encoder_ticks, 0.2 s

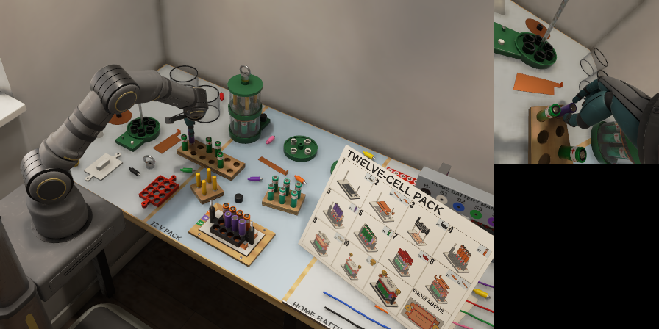R joints 31 41 21 95 36 32 -90, 550 -20 891, 0 0 -100, 71 71 0, 15, tips 12 20 104, 13 59 105, 5 37 62. Torso joints 565. Base. Camera -459 -913 2029, 60 40 -69, 56 -83 0
2397,2510,2292,3133,2455,2414,1029,15,12,20,104,13,59,105,5,37,62,565,0,0,2048

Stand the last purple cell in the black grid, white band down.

2397,2510,2292,3133,2455,2414,1028,11,13,24,104,13,54,105,5,37,62,566,0,0,2048
